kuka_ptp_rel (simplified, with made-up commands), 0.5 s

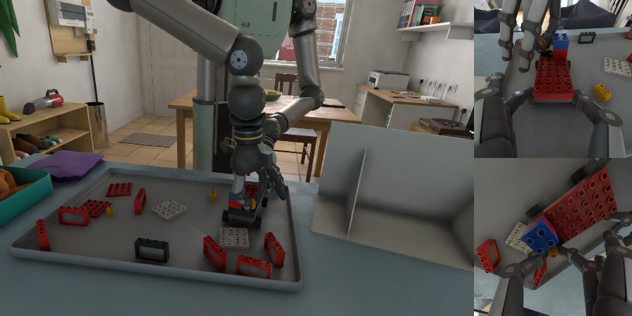R joints 83 48 -110 90 -58 -2 29, 547 -288 76, 7 11 -99, -21 97 9, 10, tips 0 -15 144, 23 84 143, 0 13 146, -23 78 145. L joints 17 11 -76 89 16 -26 108, 451 -215 50, 60 -67 -43, -76 -64 -7, 58, tips 0 40 145, 23 -82 144, 0 -36 146, -23 -84 143. Torso joints 789. Base. Camera 984 -638 410, -76 52 -38, 54 84 6

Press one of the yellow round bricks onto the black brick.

R: PTP_REL {A1 0.63, A2 -3.18, A3 0.23, A4 -5.94, A5 -4.25, A6 6.56, A7 -1.38}
R: GRIP(0.0)
R: SET_thumb({thumb_x 0.0, thumb_y -5.5, thumb_z 2.1})
R: SET_index({index_x 0.0, index_y -0.2, index_z -0.6})
R: SET_middle({middle_x 0.0, middle_y 8.3, middle_z 3.6})
R: SET_ring({ring_x 0.0, ring_y 2.9, ring_z -0.8})
L: PTP_REL {A1 -0.05, A2 0.05, A3 -0.05, A4 0.09, A5 0.11, A6 0.00, A7 -0.08}
L: GRIP(43.5)
